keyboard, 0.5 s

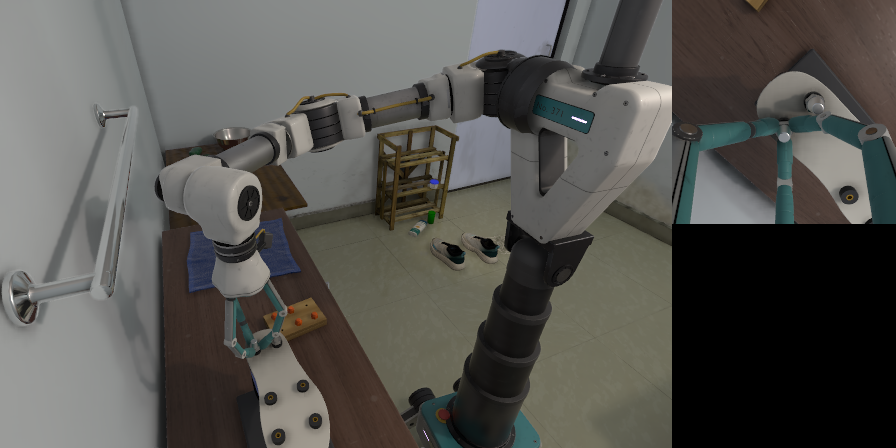R -145 531 440, 1 100 0, 65 -1 -76, 10, tips 0 -11 198, 10 5 199, -9 6 198. Base. Camera 701, 0 54 84, 100 0 0

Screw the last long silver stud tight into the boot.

> s1 i1 e20 thumb 0 -18 7 index 25 15 11 middle -24 14 11
